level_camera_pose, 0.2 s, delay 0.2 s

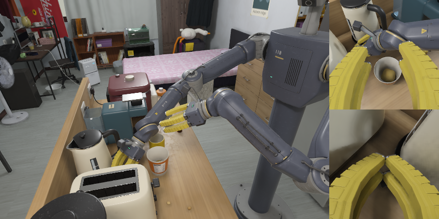R -236 671 587, -56 60 -57, -71 0 70, 0. L -15 446 646, -84 47 28, 31 -2 95, 47. Camera 723, -2 52 86, 100 5 0
R441668397444560443429500570000 L496611412416547528531498595047

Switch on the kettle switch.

R442659398444560443429500570000 L496611412416547528531498595046
